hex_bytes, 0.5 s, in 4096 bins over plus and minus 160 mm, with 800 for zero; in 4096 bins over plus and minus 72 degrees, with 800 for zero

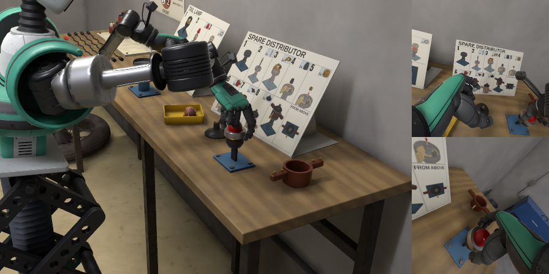R 89 548 1201, 0 100 -1, 76 -1 -65, 65, tips 15 6 124, 24 86 125, 6 87 126, -10 40 62, -22 40 56. L -39 427 1395, 54 66 -52, -69 -1 -72, 49, tips 15 -3 125, 15 -90 126, 6 -43 74, -10 -41 66, -22 -39 60. Base. Camera 646, 1 43 90, 100 -1 0

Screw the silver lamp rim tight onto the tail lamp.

7FC7EF80B7FE7FF24353E8008008008008008008008008008017FE8308087F78168008008008008008007EA800800800800800800800800800800800800800800800800800800
